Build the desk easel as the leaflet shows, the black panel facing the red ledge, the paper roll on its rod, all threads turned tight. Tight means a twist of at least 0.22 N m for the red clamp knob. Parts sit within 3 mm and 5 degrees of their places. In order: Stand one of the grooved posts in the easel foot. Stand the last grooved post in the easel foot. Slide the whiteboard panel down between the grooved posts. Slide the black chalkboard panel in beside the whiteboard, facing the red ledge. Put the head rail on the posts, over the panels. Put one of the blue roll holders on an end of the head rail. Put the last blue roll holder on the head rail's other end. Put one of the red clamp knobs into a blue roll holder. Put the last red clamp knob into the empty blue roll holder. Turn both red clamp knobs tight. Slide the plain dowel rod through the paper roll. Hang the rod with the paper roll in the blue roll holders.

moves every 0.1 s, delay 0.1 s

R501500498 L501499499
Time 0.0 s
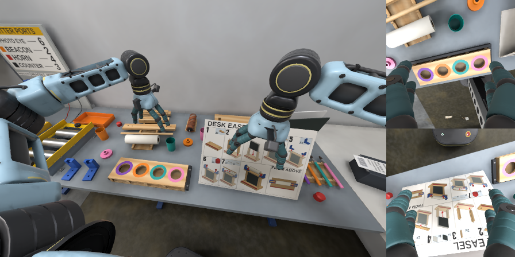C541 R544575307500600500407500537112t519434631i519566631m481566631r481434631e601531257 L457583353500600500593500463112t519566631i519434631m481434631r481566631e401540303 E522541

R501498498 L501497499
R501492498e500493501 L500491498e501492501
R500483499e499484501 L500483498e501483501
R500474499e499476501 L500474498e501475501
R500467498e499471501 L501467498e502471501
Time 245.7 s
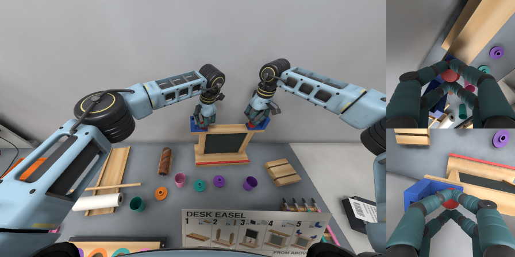C548 R570602354505600500403505475000t519496631i519506631m481506631r481495631e603547287 L512604352495600508558509419000t521505630i519489631m481494630r481506630e453550303 E500548

R500505499501530500500 L500504501497543504500
R500505499501530500500 L500504501498543504500
R500505499501530500500 L501504501498543504500
R500505499501531500500 L501504501498543504500
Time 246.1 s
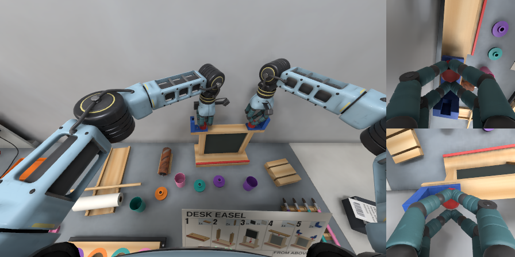C548 R570602354506600500401506511000t519496631i519506631m481506631r481495631e603547287 L512604352496600508509508401000t522504629i519489631m481495630r481506630e453550303 E500548

R500505499501530500500m500482490 L501504501498541505500
R501505500501524500500e499498501 L501504500498534504500
R501505500501518500500 L501504500499526504500
R501505500501513500500 L501504500499520503500
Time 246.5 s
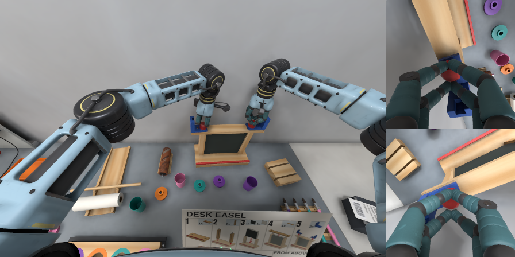C548 R570602354505600500409505540000t519496631i519507631m481506631r481496631e603547287 L512604352496600508468506405000t522504629i519489630m481495630r481506630e453550303 E500548

R501505500501511500500 L501504500499517503500
R501505500500511500500 L501504500499515502500
R501505500500511500500 L501504500500515502500
R501505500500510500500 L501504500500515502500
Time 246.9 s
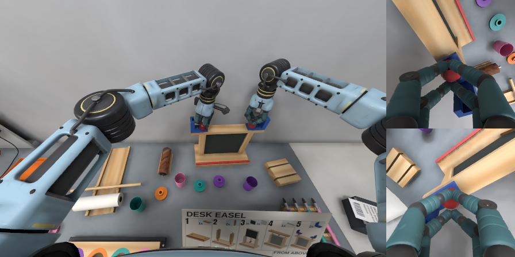C548 R570603354505600500414505551000t519496631i519507631m481506631r481496631e603547287 L512604352496600507452504413000t522504629i519489630m481495630r481506630e453550303 E500548

R501505500501510500500 L501504500500515503500
R501505500501510500500 L501504501500515503500
R501505500501510499500 L501504501500515503500
R501505500500510499500 L501504501500515502500
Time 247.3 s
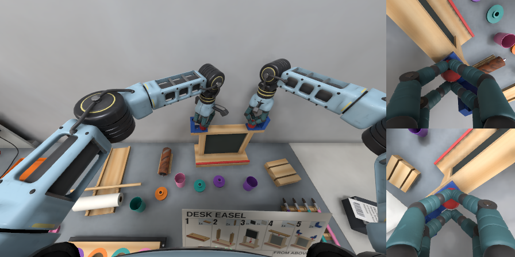C548 R570603354505600500421504561000t519496631i519507631m481506631r481496631e603547287 L512604352496600507439503421000t522504629i519489630m481495630r481506630e453550303 E500548

R501505500500510499500 L501504500500514502500
L501504500500510502500
hold
R501501500500498500500 L500500501500497500500
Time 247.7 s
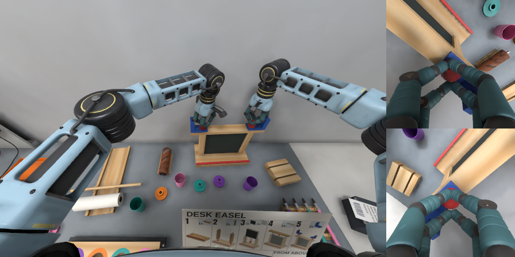C548 R570603354505600500427504568000t519496631i519507631m481506631r481496631e603547287 L512604352496600507429502430000t522504629i519489630m481496630r481506630e453550302 E500548

L500500501
hold
hold
R500501499
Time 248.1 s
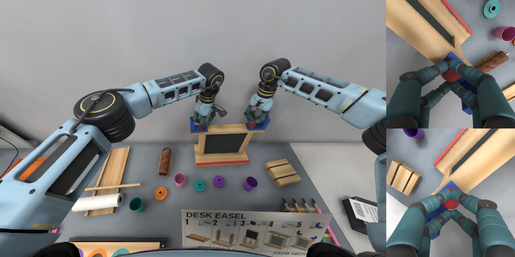C548 R570602354505600500425504566000t519496631i519507631m481506631r481496631e603547286 L512604352496600506431502427000t522504629i519489630m481495630r481506630e453549302 E500548

R500498499t499510494i500482491m500484491r500516491
R500493499t499502498i500492496m500493496r500506496
R500490499499488500500t499493500i500503499m500504499r500495499
R499491499498467500500t500490501i500507500m500507500r500491500
R499493499498447500500
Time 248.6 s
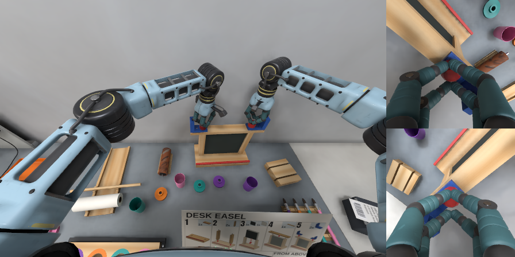C548 R570601353505600500423504564000t519494630i519507631m481507630r481494630e603546286 L512604352496600506431502427000t522504629i519489630m481495630r481506630e453549302 E500548

R499497499497435500500m500505501
R499499499497431500500
R499500499497429500500
R499499499497428500500
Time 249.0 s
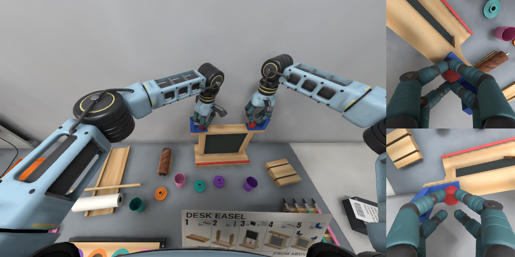C548 R570599353505600500400505507011t519486631i519513631m481513631r481487631e603546286 L512604352496600506431502427000t522504629i519489630m481495630r481506630e453549302 E500548

R500499499497428499500
R500500499497428499500e497498503
R500500499497428499500
R499500499496428500500
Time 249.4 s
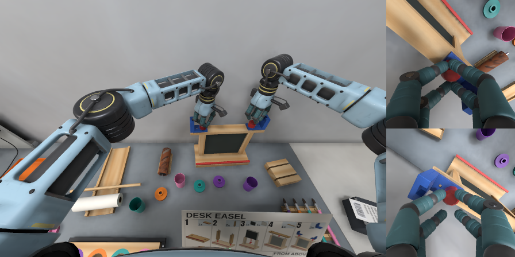C548 R570599353505600500425504434012t519486631i519514631m481514631r481486631e603547286 L512604352496600506431502427000t522504629i519489630m481495630r481506630e453549302 E500548

R499499499496428500500
R499500499496428500500
R500500499497428500500
R500500499497428500500
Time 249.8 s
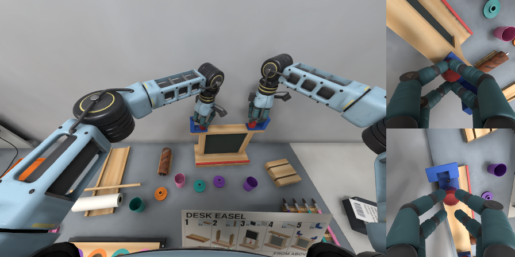C548 R570599353505600499485500401012t519486631i519514631m481514631r481486631e603546286 L512604352496600506431502427000t522504629i519489630m481495630r481506630e453549302 E500548

R500500499497428500500
R499499499497440500500
R499499499498461500500
hold
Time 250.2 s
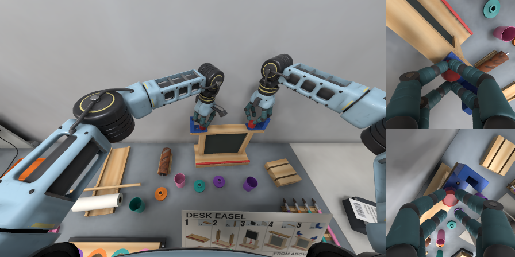C548 R570599353505600499566496425012t519486631i519514631m481514631r481486631e603547286 L512604352496600506431502427000t522504629i519489630m481495630r481506630e453549302 E500548

hold
hold
hold
hold
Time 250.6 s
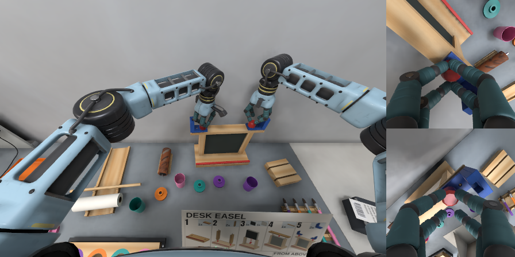C548 R570599353505600499577495437012t519486631i519514631m481514631r481486631e603547286 L512604352496600506431502427000t522504629i519489630m481495630r481506630e453549302 E500548

R501510499t500506500i500495500m500495500r500504500
R502519499501503500500
R502519499502522500500t500506500i500495500m500495500r500504501e500504501
R501512499503544500500t500506499i500495500m500495500r500504500
R501505499503561500500t500501500i500495500m500495500r500499500
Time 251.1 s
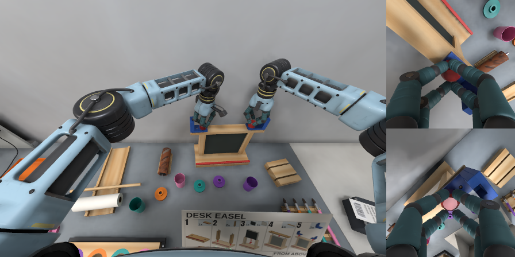C548 R570603353505600500574496433002t519491632i519509631m481510631r481489631e603549286 L512604352496600506431502427000t522504629i519489630m481495630r481506630e453549302 E500548

R502504499503569500500t500503499i500497499m500496499r500503499
R502504500503572500500t500508497i500490495m500490495r500510496
R501504500503573500500t499513494i500484491m500483491r500518492 Lt497494498i500513495m500511494r500489495
R501504500503574500500t499514493i500481490m500481490r500520490 Lt497493497i500515494m500513493r500487494
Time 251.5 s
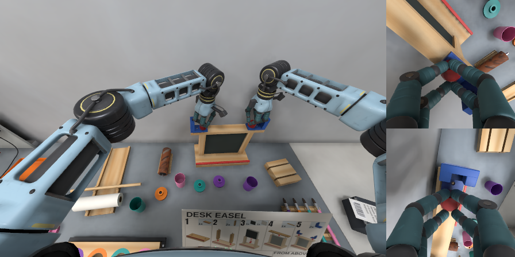C548 R570604354505600500514499401000t519492632i519508631m481509631r481490631e603548286 L512604352496600506431502427000t522504629i519489630m481495630r481506630e453549302 E500548

R501504500503574500500 Lt497492496i500516492m500515491r500485492
R502504500503574500500m500481490e498498502 Lt496491495i500518491m500517490r500483491
R502504500503573499500
R502504500503573499500 Lt497494498i500513495m500511494r500489495
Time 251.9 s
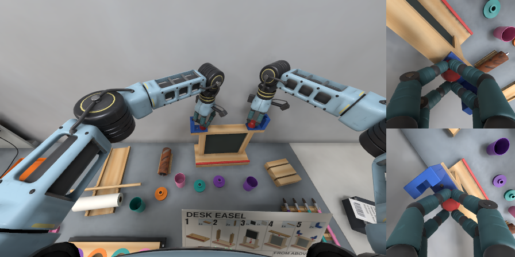C548 R570604354504600500438502421000t520494631i519507631m481508631r481490631e603549286 L512604352496600506431502427000t522504629i519489630m481495630r481506630e453549302 E500548

R502504500504574499500 Li500514494m500512493r500488494
R502504500504574500500 Lt497492497i500515493m500514492r500486493
R502504500504574500500 Lt497491496i500517492m500516491r500484492
R502504500504573500500 Li500518491m500517490r500483491
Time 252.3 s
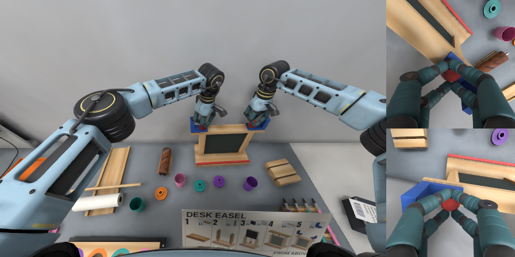C548 R570604354505600500401505490000t520495631i519507631m481508631r481490631e603548286 L512604352496600506431502427000t522504629i519489630m481495631r481506630e453549302 E500548

R502504500503570500500
R502504500503551500500
R502504499502530499500
R502504499501513499500
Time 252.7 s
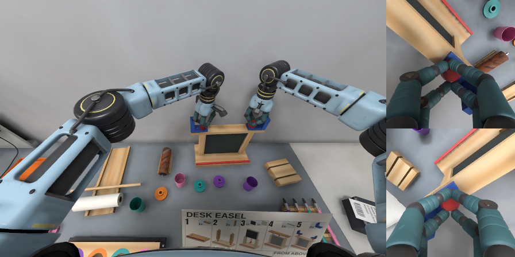C548 R570604354504600499420504560000t520495630i519507631m481508631r481490631e603548286 L512604352496600506431502427000t522504629i519489630m481495631r481506630e453549302 E500548

hold
hold
hold
hold
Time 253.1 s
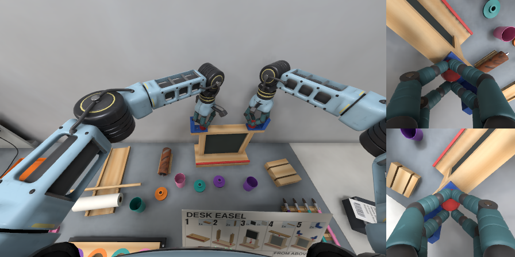C548 R570604354504600499427504569000t520495630i519507631m481508631r481490631e603549286 L512604352496600506431502427000t522504629i519489630m481495631r481506630e453549302 E500548

R501499499t499510494i500482490
R501494499500496499500t499505497i500488494m500488494r500513494
R501492499499478499500t499497500i500499498m500499498r500503498
R501491499498456499500t499491502i500506500m500505500r500496500e498494501
R500492498498440500500t499490502i500507500m500506500r500495500
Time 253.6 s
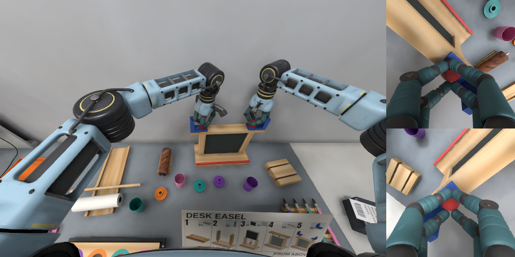C548 R570603353505600499420504560000t520494630i519509631m481508630r481491631e603548285 L512604351496600506431502427000t522504629i519489630m481495631r481506630e453549301 E500548

R500496498497432500500t499493501m500506501r500495501
R500499499497429500500t499497500i500503500
R500500500497428499500m500501500
R499500500497427499500
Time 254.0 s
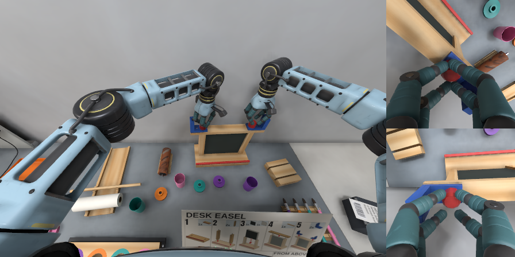C548 R570602353505600500401505490013t519486631i519514631m481514631r481486631e603547286 L512604352496600506431502427000t522504629i519489630m481495630r481506630e453549302 E500548

R499499499496427500500
R499499499496427500500
R499500499496427500500
R499500499497427500500e498498502
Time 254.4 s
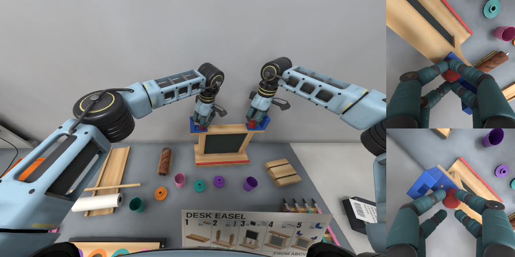C548 R570602353505600499431503428013t519486631i519515631m481514631r481486631e603548286 L512604352496600506431502427000t522504629i519489630m481495631r481506630e453549302 E500548

R500500499497428500500
R500499499497428500500
R500499499497428500500
R499499499497427500500
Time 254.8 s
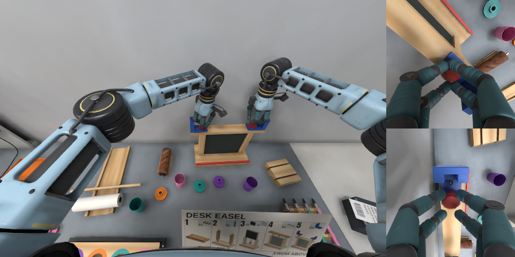C548 R570602353505600499503499400013t519486631i519515631m481514631r481486631e603548286 L512604352496600506431502427000t522504629i519489630m481495631r481506630e453549302 E500548

R499500499497431500500
R499500499498449500500
hold
hold
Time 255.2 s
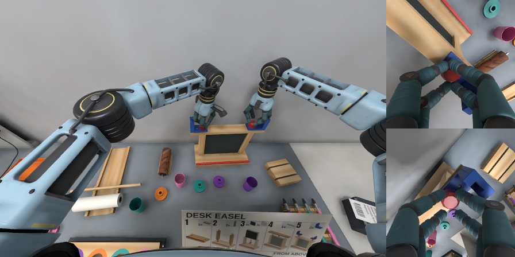C548 R570602353505600499573496432013t519486631i519515631m481514631r481486631e603548286 L512604352496600506431502427000t522504629i519489630m481495631r481506630e453549302 E500548

R500499499500496500500
hold
hold
hold
R500506499t500505500i500496500m500496500r500505500
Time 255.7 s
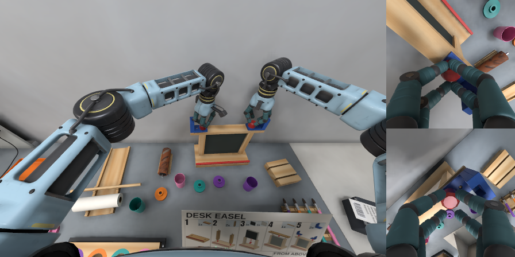C548 R570602353505600500577496437013t519486631i519515631m481514631r481486631e603548286 L512604352496600506431502427000t522504629i519489630m481495631r481506630e453549302 E500548

R500511499500504500500
R500511499501522500500t500505500m500496500r500505500
R500507499502544500500t500505500i500496500m500496500r500505500
R501504499503560500500t500505500i500496501m500496500r500499500
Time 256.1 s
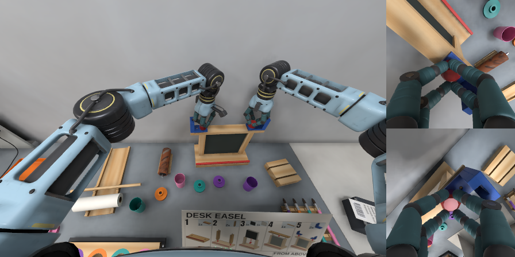C548 R570604353505600500573496432004t519490631i519511630m481511631r481491631e603549286 L512604352496600506431502427000t522504629i519489630m481495631r481506630e453549302 E500548

R501504499503569499500t500505500i500501500m500495500r500498500e499499500 Lt497493497i500516493m500514492r500486493
R501504500503572500500i500501500m500495500e499498500 Lt497494498i500513495m500511494r500489495
R501504500503573500500t500505498i500494498m500495498r500505499 Lt497493497i500515494m500513493r500487494
R501504500503573500500t499509495i500486495m500488494r500513495 Lt497492496i500516492m500515491r500485492
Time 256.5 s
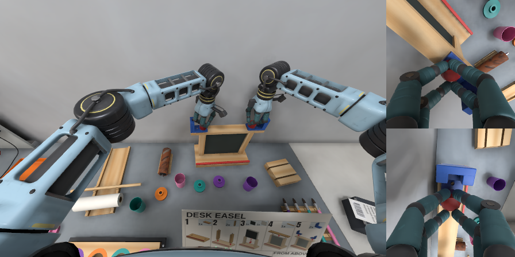C548 R570604354505600500513499401002t519492632i519510631m481509632r481491631e604549286 L512604352496600506431502427000t522504629i519489630m481495631r481506630e453550302 E500548

R501504499503574500500t499514493i500480491m500481490r500519491 Lt496491495i500518491m500517490r500483491
R501504499503574500500t499514493i500479490m500480490r500520490
R501504499503574500500
R501504500503573500500
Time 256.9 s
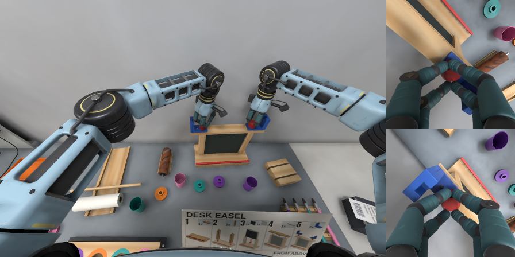C548 R570604354505600500430503428000t520494631i519509631m481508631r481491631e603549286 L512604352496600507432502427000t522504629i519489630m481495631r481506630e453549302 E500548

R501504500503573500500
R501504500504573500500e499499501
R501504499504574500500e500498500
R501504499504574500500
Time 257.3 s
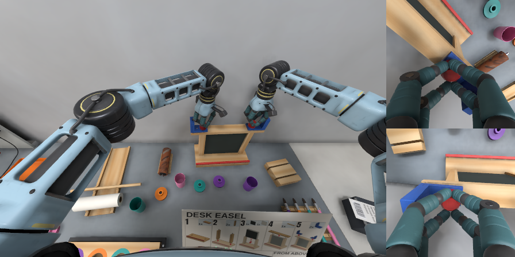C548 R570604354505600499400505500000t520494631i519509631m481508631r481491631e603549286 L512604352496600507431502427000t522504629i519489630m481495631r481506630e453549302 E500548

R501504499504570500500
R502504499503551499500
R501504499502530499500
hold
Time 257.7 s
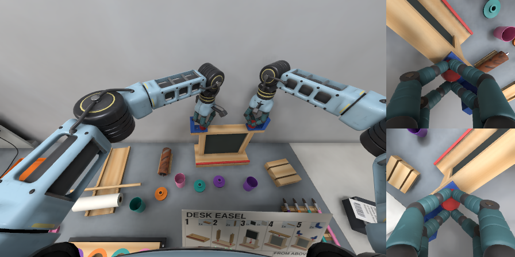C548 R570604354504600499423504563000t521495631i519509631m481507631r481491632e603548286 L512604352496600507431502427000t522504629i519489630m481495631r481506630e453549302 E500548

hold
hold
hold
R501499499i500480490
R501495499500496499500t499507496i500486494m500487493r500514493
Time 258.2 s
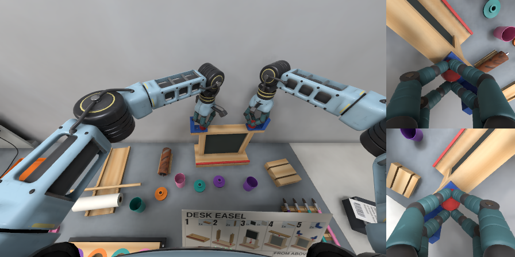C548 R570604354504600499428504569000t521495631i519509631m481507631r481491632e603548286 L512604352496600507431502427000t522504629i519489630m481495631r481506630e453549302 E500548

R501493499500478499500t499498499i500496498m500498497r500503497
R500492499499456499500t499492500i500504500m500506499r500496499
R500492498498440499500t498491501i500505500m500507500r500494500
R500495498497432499500t498492501i500505500m500507501 L500501498
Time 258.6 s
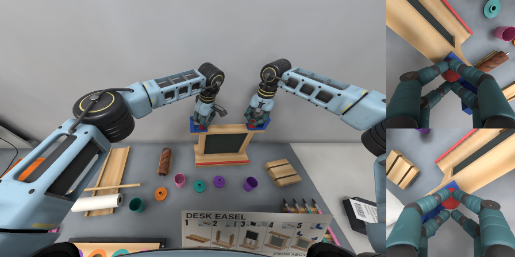C548 R570602353505600500412504546004t520490630i519511631m481509630r481491630e603548285 L512604351496600506431502427000t522504629i519490630m481495631r481506630e453549301 E500548

R499499499497429499500t499497501m500503501
R499500500496428500500i500501500r500499500
R499500499496427500500t500501500e498497501
R500500499496427500500
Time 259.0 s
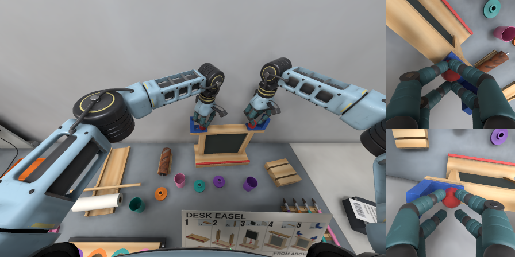C548 R570602353505600499404505471013t519485631i519514631m481514631r481486631e603548286 L512604352496600507431502427000t522504629i519490630m481495630r481506630e453549302 E500548

R500499499497427500500
R499499499497427500500
R499499499497427500500
R499500499497428500500
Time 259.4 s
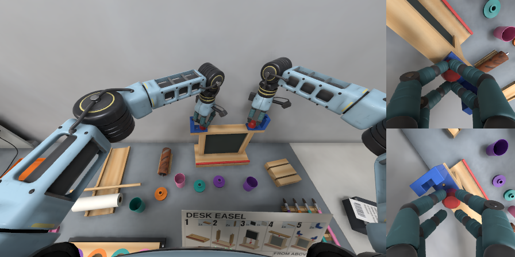C548 R570602353505600499455502411012t519486631i519514631m481514631r481486631e603547286 L512604352496600507431502427000t522504629i519490630m481495630r481506630e453549302 E500548

R500500499497428500500
R500500499497428500500
R500500499497427500500
R500500499497431500500
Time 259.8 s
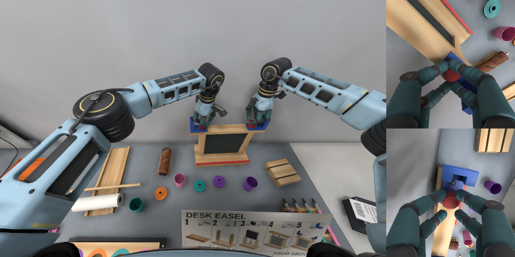C548 R570602353505600500523498403012t519486631i519514631m481514631r481486631e603548286 L512604351496600507431502427000t522504629i519490630m481495630r481506630e453549302 E500548

R500499499498449499500
hold
hold
R499499500500496500500
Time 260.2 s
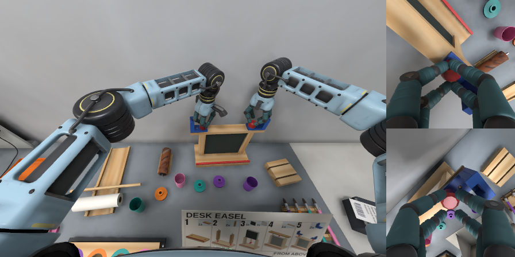C548 R570602353505600500576496435012t519486631i519514631m481514631r481486631e603548286 L512604351496600507431502427000t522504629i519490630m481495630r481506630e453549302 E500548

hold
R499500499
R500501499t500505500i500495500m500495500r500505500
R500506499
R500511499500504500500t500505500i500495500m500495500
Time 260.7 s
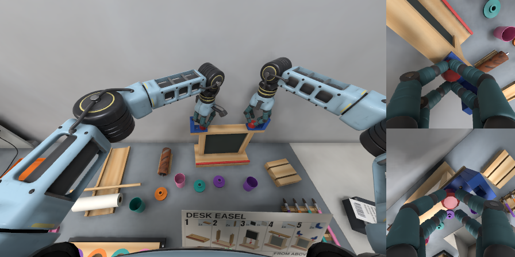C548 R570602353505600500577496436010t519487631i519514631m481513631r481487631e603548286 L512604351496600507431502427000t522504629i519490630m481495630r481506630e453549302 E500548

R500511499501523500500t500505500i500495500m500495500r500505500
R500507499502544500500t500505500i500495500m500499500r500501500e498500502
R501505499503561500500t500501499i500499499m500498499e499500501
R501505500503569500500t500505497i500492496m500491496r500508497e499498500
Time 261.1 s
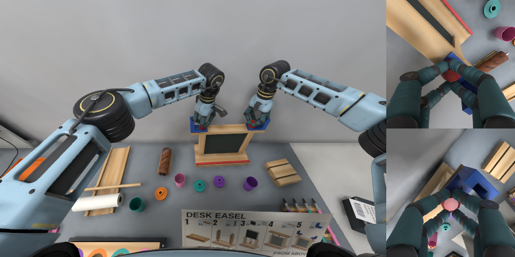C548 R570604354505600500563497423001t519492632i519509632m481510632r481491631e604549286 L512604352496600507431502427000t522504629i519490630m481495630r481506630e453549302 E500548

R501505500503573500500t500510494i500485492m500484492r500515493
R501505500503574500500t500513494i500481490m500479490r500519490
R501505500503574500500t499512494
R501505500503574500500m500480490
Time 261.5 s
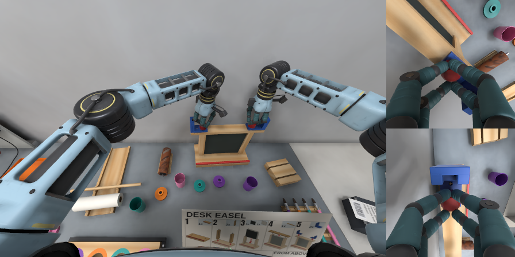C548 R570604354505600500492500400000t520494630i519509631m481509631r481491631e603549286 L512604352496600507432502427000t522504629i519490630m481495630r481506630e453549302 E500548

R501505500503574500500
R501505500503574499500
R501505500503574499500
R501505500504574499500
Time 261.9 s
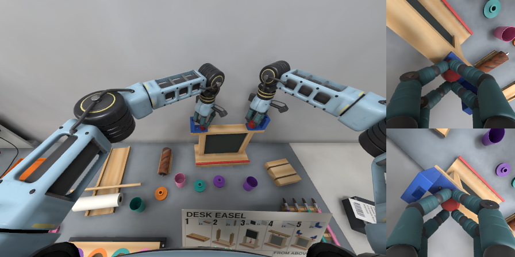C548 R570604354505600499422503437000t520494630i519508630m481508631r481490631e603549287 L512604352496600507431502427000t522504629i519490630m481495630r481506630e453549302 E500548

R502505500504574500500
R502504499504572500500e500500501
R502504499503563500500e500498500
R502504499503551499500
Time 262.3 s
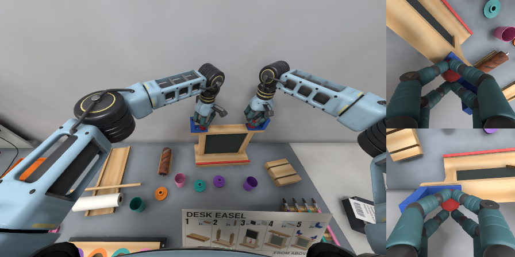C548 R570604354505600499401505512000t520495630i519508630m481508631r481490631e603549287 L512604352496600507431502427000t522504629i519490630m481495630r481506630e453549302 E500548

R502504499502542499500
R502504499502535499500
R502504499502525499500
hold
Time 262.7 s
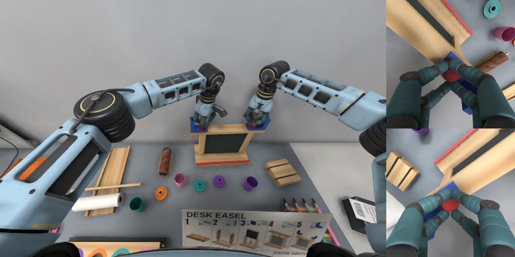C548 R570604354504600499420504559000t520495629i519508630m481508631r481490631e603548286 L512604352496600507431502427000t522504629i519490630m481495630r481506630e453549302 E500548

R502504499
hold
R502504499500501499500
hold
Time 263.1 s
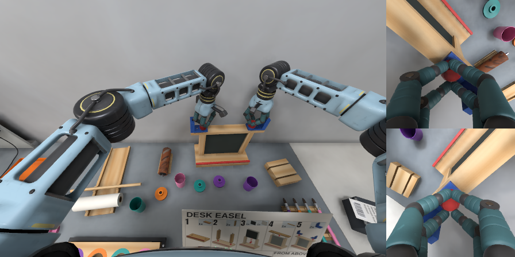C548 R570604354504600500427503568000t520495629i519508630m481508631r481490631e604548286 L512604352496600507431502427000t522504629i519490630m481495630r481506630e453549302 E500548

hold
R502499499
R502495499500496499500t499505497i500488494m500487493r500515492
R501493499499476499500t499497500i500498499m500497498r500504497
R501492499498453499500t499491502i500505501m500505500r500497500
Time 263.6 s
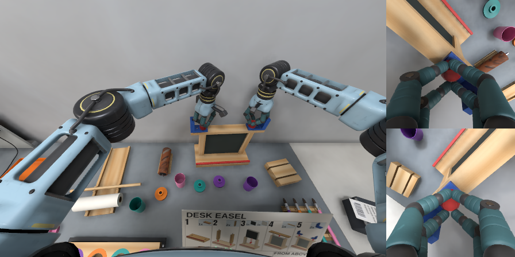C548 R570604354504600499426504567000t520495629i519508630m481508631r481490631e603548286 L512604351496600506431502427000t522504629i519490630m481496630r481506630e453549302 E500548

R500492498497435499500t499490502i500506501m500506500r500495500
R500495498497425499500t498492502i500505501m500507500
R500498499497422500500t499497500m500503500
R500500499496421500500t499500500i500501500r500499500
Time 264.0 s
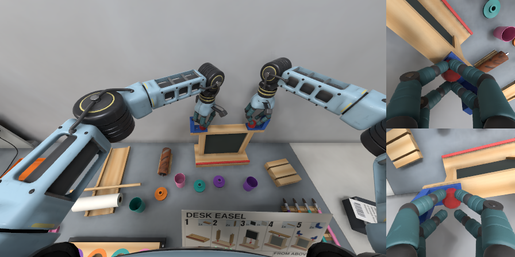C548 R570602353505600500400505504012t519485631i519514631m481514631r481486631e603548286 L512604352496600507431502427000t522504629i519490630m481495630r481506630e453549302 E500548

R500500499496421500500t500501500e498499502
R500500499496421500500
R499499499496421500500
R499500499497421500500
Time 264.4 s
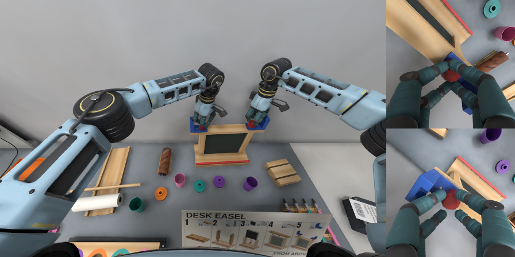C548 R570602353505600499432503426012t518486631i519514631m481514631r481486631e603548286 L512604351496600506431502427000t522504629i519490630m481495630r481506630e453549302 E500548

R499500499497421500500
R500500499497425500500
R500499499498445500500
hold
